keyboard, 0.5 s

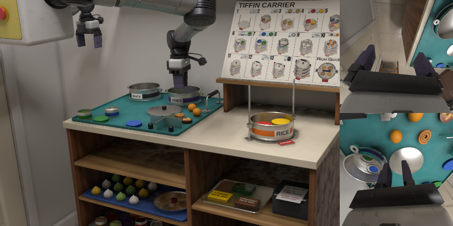R 19 421 1736, 0 100 0, -39 0 -92, 26. L -371 293 2042, 0 100 0, 80 0 -60, 94. Base. Camera 532, -2 29 96, 100 5 0

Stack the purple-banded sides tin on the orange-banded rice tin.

R> a42 f13 w67 e7
